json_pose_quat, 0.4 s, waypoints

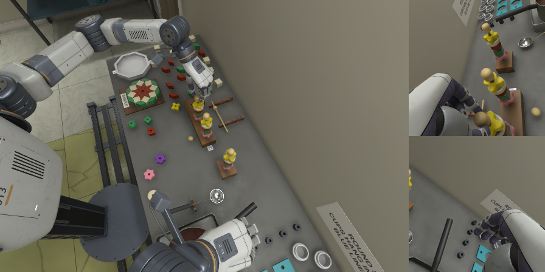R 575 -199 278, 0 0 -100, 98 20 0, 70, tips 15 5 124, 21 89 126, 4 90 126, -12 90 121, -28 92 108. L 588 254 195, -7 -5 -100, -67 74 1, 10, tips 15 -28 125, 15 -62 126, 6 -44 72, -10 -40 64, -22 -40 58. Camera 536 -194 773, 7 44 -89, 98 -18 -1
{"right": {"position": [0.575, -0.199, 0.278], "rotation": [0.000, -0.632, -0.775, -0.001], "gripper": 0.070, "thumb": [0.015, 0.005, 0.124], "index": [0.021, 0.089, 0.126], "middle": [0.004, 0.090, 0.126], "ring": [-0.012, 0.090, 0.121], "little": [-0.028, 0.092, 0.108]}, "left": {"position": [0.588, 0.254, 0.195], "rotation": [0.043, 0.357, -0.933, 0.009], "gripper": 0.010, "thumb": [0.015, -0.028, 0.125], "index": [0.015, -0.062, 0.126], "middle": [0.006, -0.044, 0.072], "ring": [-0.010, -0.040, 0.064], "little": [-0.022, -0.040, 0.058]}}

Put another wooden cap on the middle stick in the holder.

{"right": {"position": [0.574, -0.199, 0.278], "thumb": [0.015, 0.005, 0.125]}, "left": {"gripper": 0.015, "thumb": [0.015, -0.024, 0.125], "index": [0.015, -0.066, 0.126], "little": [-0.021, -0.040, 0.058]}}
